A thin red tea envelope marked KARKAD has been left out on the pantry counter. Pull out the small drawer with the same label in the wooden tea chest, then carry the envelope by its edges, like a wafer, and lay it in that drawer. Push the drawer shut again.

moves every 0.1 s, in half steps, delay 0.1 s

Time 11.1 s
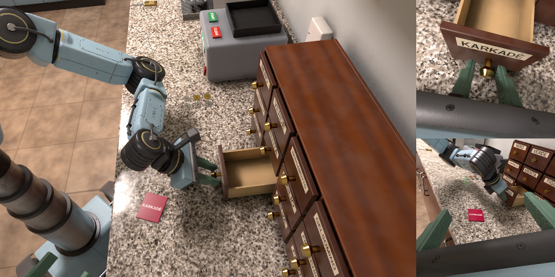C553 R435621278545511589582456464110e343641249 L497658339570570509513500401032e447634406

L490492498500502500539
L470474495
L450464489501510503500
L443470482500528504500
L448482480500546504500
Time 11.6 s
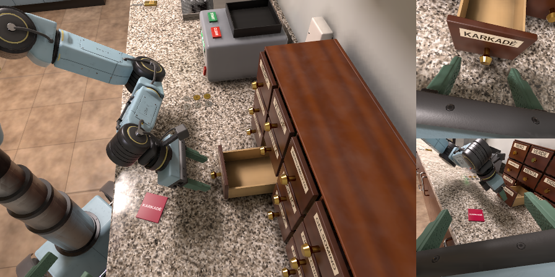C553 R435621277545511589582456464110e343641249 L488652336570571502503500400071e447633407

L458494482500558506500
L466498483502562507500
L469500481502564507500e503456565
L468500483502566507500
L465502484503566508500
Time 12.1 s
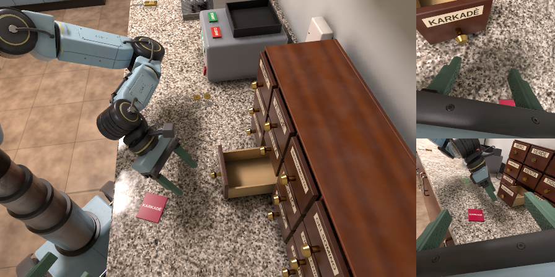C553 R435621277545511589582456464110e343641249 L479651332559575469453500412071e447627420

L465502484504564506500
L465500486504564506500
L466500489504564506500
L468500490505564504500
L469502492506564502500
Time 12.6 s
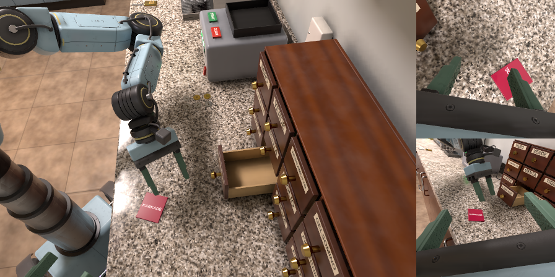C553 R435621278545511589582456464110e343641249 L468652328525580445409500459071e447614432

L469502492506566502500
L470504495506566502500
L472504496506564500500
L472510496506556500500
L470518495504542500500
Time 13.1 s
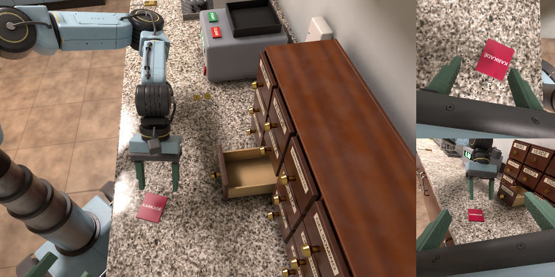C553 R435621277545511589582456464110e343641249 L461653327494583444401500511071e449612431

L475518497503526499500
L487510499
hold
hold
hold
L497514486
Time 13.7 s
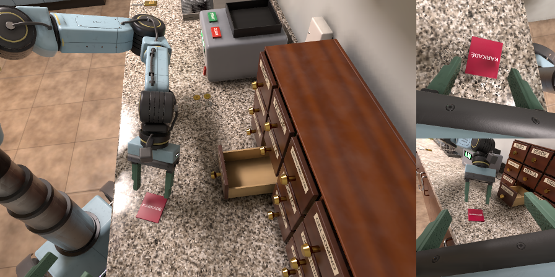C553 R435621277545511589582456464110e343641249 L457655326485584447404500527071e450614428

L494528472500498500500
L496530473
L498528484
L497526492
L498522495
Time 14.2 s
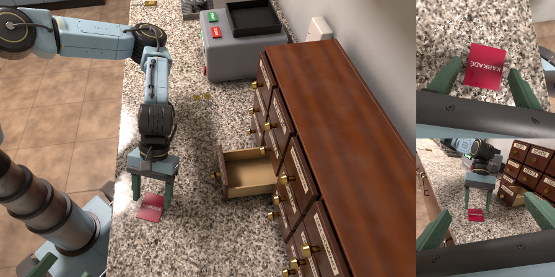C553 R435621277545511589582456464110e343641249 L457661321486584447403500526071e450619423

L501514498
hold
hold
hold
L500500500500500500497
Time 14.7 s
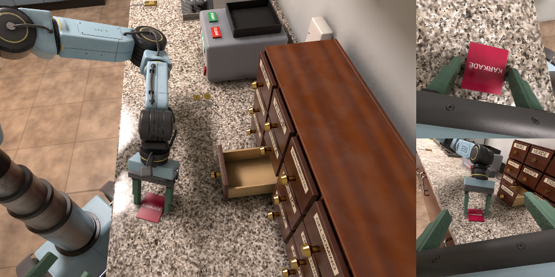C553 R435621277545511589582456464110e343641249 L456665320486584447403500526071e449621423

L500500500500500500496
hold
L500500500500500500497
hold
L500500500500500500497
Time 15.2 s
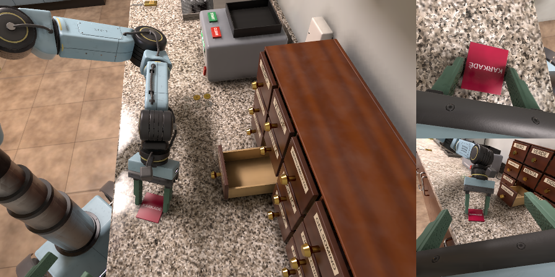C553 R435621277545511589582456464110e343641249 L456665320486584447403500526064e449621423

hold
L500500500500500500497
hold
hold
L502486501
L504464501
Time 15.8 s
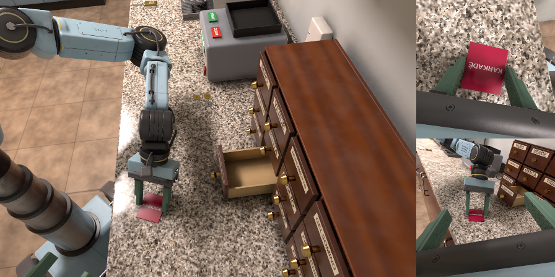C553 R435621277545511589582456464110e343641249 L456665321486584447403500526060e449620423

L517446506500492500500
L539440515500476500500
L549448519500464500500
L547464516500454500500
L542476514500448500500
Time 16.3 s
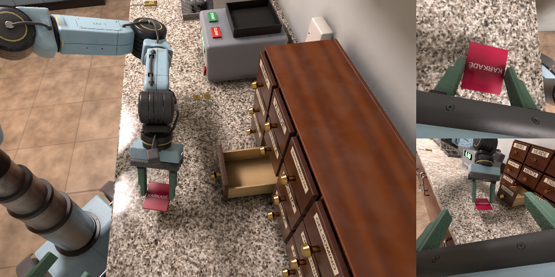C553 R435621277545511589582456464110e343641249 L463652323494584446401500511060e451615426

L540480513500448500500
L537480514500448500500
L538480517500448500500
L538480517502448501500
L539482515503448499500
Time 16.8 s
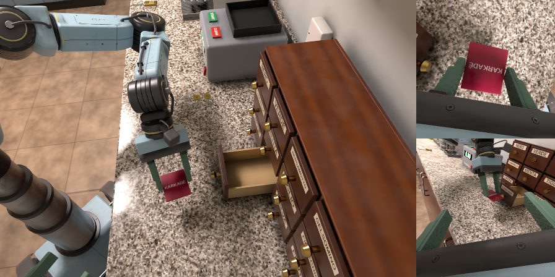C553 R435621277545511589582456464110e343641249 L475645328522584450409500459060e451612428

L537484514501448498500
L537484516500448500500
L537486516500448500500
L538488517500448500500
L538490517500448500500
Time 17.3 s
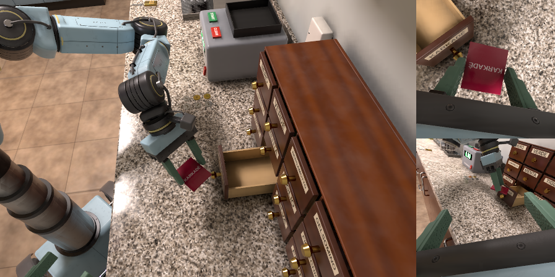C553 R435621278545511589582456464110e343641249 L484641332542584465435500424060e452614423

L537490514500448500500
L537492514501448498500e513504460
L537494514503448499500
L541496516500448500500
L544498515500450500500
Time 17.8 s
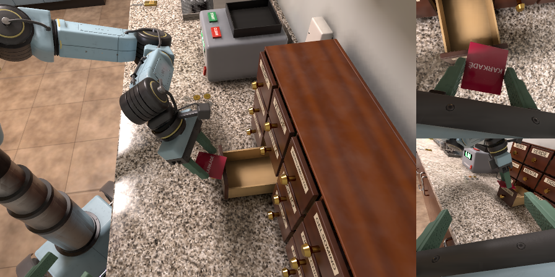C553 R435621277545511589582456464110e343641249 L495639336553584489479500402060e455616413

L546498514500458500500
L547502512500470500500
L538502508501484498500
L518502505
L504500501
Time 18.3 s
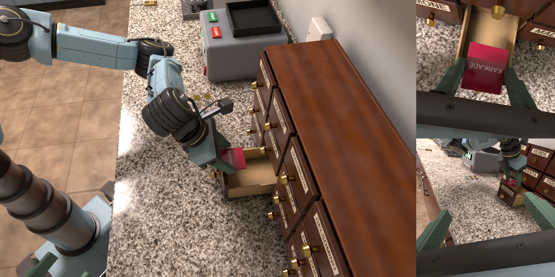C553 R435621277545511589582456464110e343641249 L506639340554584507513500401060e457616404

L500500500500500500500
hold
hold
L527504502
L552512505
L554534506
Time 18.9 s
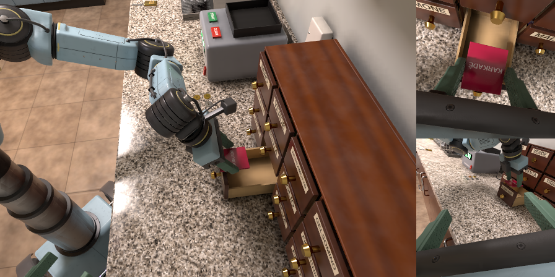C553 R435621277545511589582456464110e343641249 L511640340554584507513500401060e457616403

L544554504
L531568503
L523568502
L518556503
L516542502
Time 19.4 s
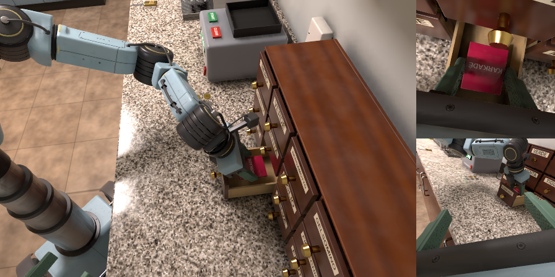C553 R435621277545511589582456464110e343641249 L520654341554584507513500401060e456620402

L515532501
L512526502
L508514501
hold
L500500500
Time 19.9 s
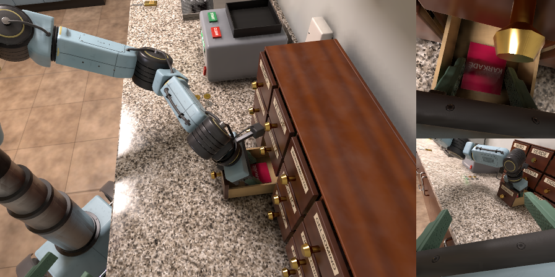C553 R435621277545511589582456464110e343641249 L523662342554584507513500401060e455622401

Le503492503
hold
hold
L500500500500500500505
hold
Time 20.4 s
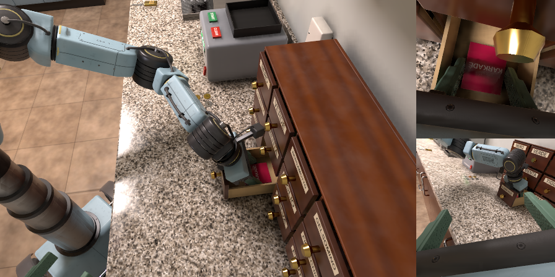C553 R435621277545511589582456464110e343641249 L523662342554584507513500401060e455621402

hold
hold
L498496499
L490482498
L479462498
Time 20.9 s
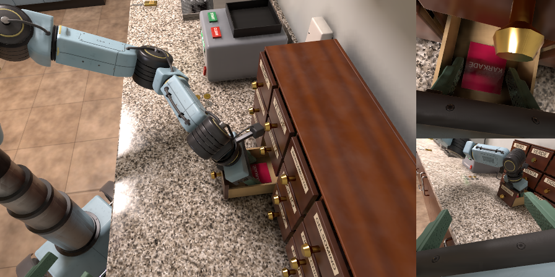C553 R435621277545511589582456464110e343641249 L523660342554584507513500401065e455621402

L471442497
L464428495
L455422494
L447424493
L431448490500500494500
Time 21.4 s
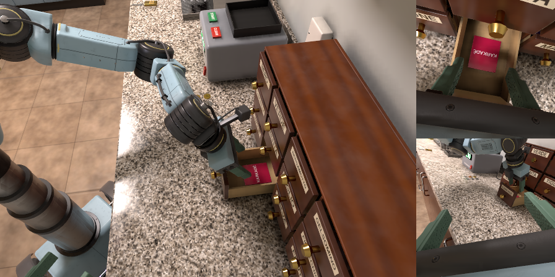C553 R435621277545511589582456464110e343641249 L513644340554584507513500401065e457618404

L416480489502500488500
L422516491503500482500
L439538492503500482500
L467550496502500488500e489520506
L490546498500500494500
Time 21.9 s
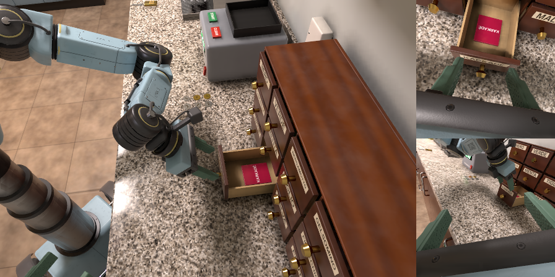C553 R435621277545511589582456464110e343641249 L495645338565575508513500401065e454622406

L500528500
L500512500
L501502498500500500500
hold
L504498501
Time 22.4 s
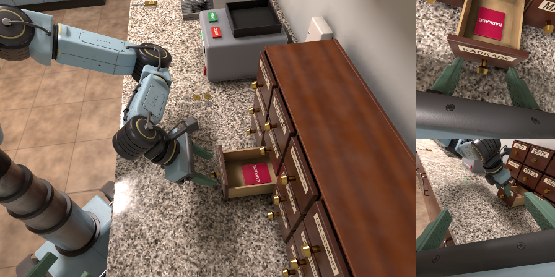C553 R435621277545511589582456464110e343641249 L495649338566574508513500401065e454623406

L518498503
L539500504
L559500508
L574500509
L589500513
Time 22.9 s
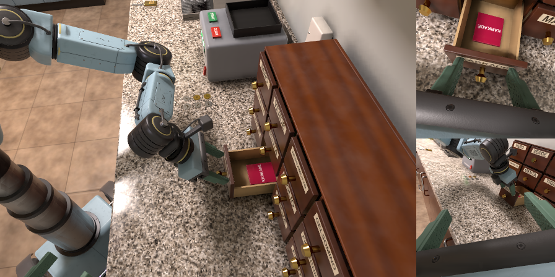C553 R435621277545511589582456464110e343641249 L506649339566575508512500401065e454621406

L593500514
L583500513
L568500511
L553500507
L536500505
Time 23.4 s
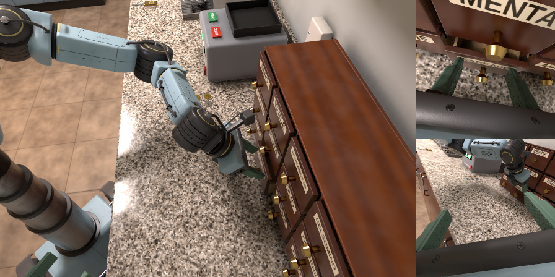C553 R435621277545511589582456464110e343641249 L525649342566575508512500401065e456619404

L518500503
hold
hold
L487490499501500498540
L465480495501500498540e502492511
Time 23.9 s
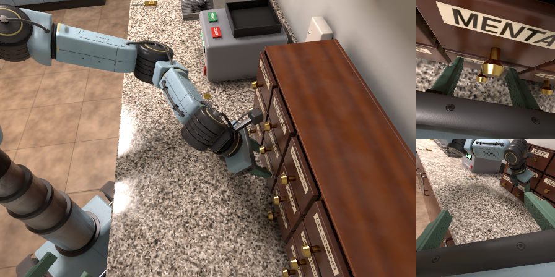C553 R435621277545511589582456464110e343641249 L528649342566575508513500401065e457618403

L441472492500500500540
L427464489500500500530
L424464490
L428466492
L443472493
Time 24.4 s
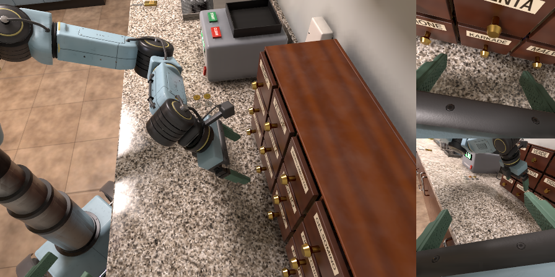C553 R435621277545511589582456464110e344641249 L511640340567574508512500401110e457617406

L460480493
L478490496
hold
hold
hold
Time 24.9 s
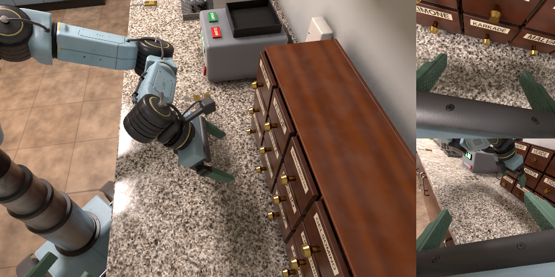C553 R435621277545511589582456464110e343641249 L504636339566574508513500401110e457617405

hold
hold
hold
hold
hold
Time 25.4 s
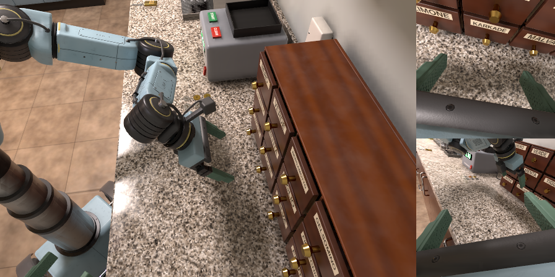C553 R435621277545511589582456464110e343641249 L504636339566574508513500401110e457617405

hold
hold
hold
hold
hold
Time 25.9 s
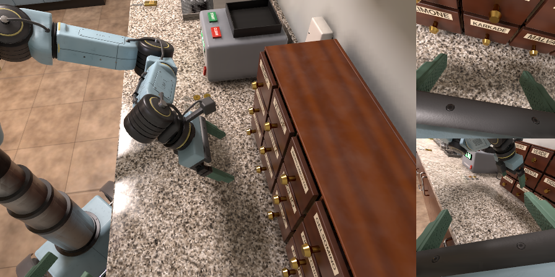C553 R435621277545511589582456464110e343641249 L504636339566574508513500401110e457617405

done
